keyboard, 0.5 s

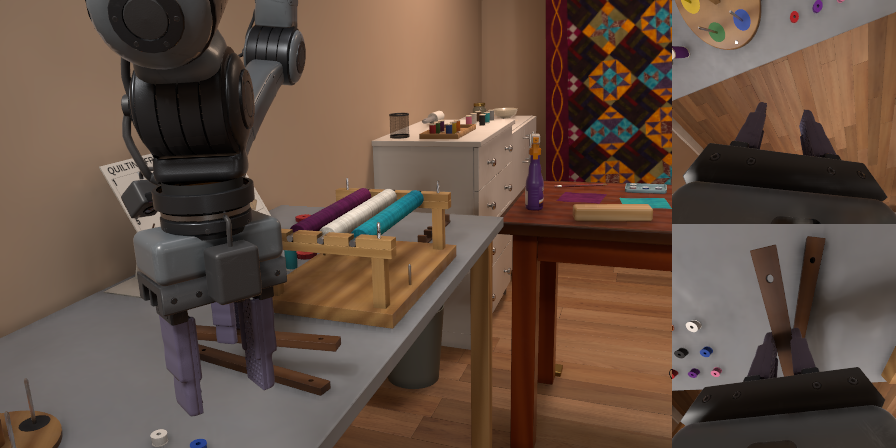R -172 383 872, 0 100 0, 31 0 95, 23. L -98 239 450, 0 100 0, 82 0 57, 48. Base. Camera 1262, -2 26 97, 100 6 0

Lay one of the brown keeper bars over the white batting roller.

R> d40 r54 w95 e3 x23
